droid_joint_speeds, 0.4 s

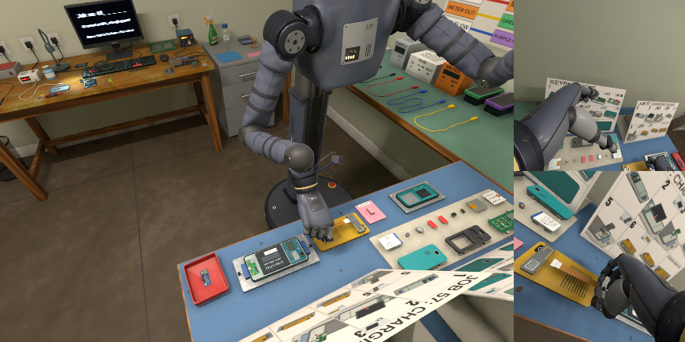R joints -5 21 8 119 18 -75 8, 465 -328 36, 4 -1 -100, 100 -7 4, 4, tips 18 33 107, 18 58 108, 6 45 63, -10 43 56, -22 42 51. L joints 56 28 -24 103 -120 76 -109, 607 80 398, 5 -83 -55, -99 -10 5, 96, tips 15 12 123, 21 -106 124, 4 -106 125, -13 -107 122, -28 -104 102. Torso joints 723. Base. Camera 793 -621 680, -68 26 -69, 41 91 -5

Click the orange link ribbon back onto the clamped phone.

[0.04, 0.12, 0.21, -0.09, 0.24, -0.04, -0.12, 1.00, 0.000, 0.000, 0.000, 0.000, 0.000, 0.000, 0.000, 0.000, 0.000, 0.000, 0.000, 0.000, 0.000, 0.000, 0.000, 0.00, 0.00, 0.00, 0.00, 0.00, 0.00, 0.00, 0.00, 0.000, 0.000, 0.000, 0.000, 0.000, 0.000, 0.000, 0.000, 0.000, 0.000, 0.000, 0.000, 0.000, 0.000, 0.000, 0.001, 0.000, 0.000, 0.000]
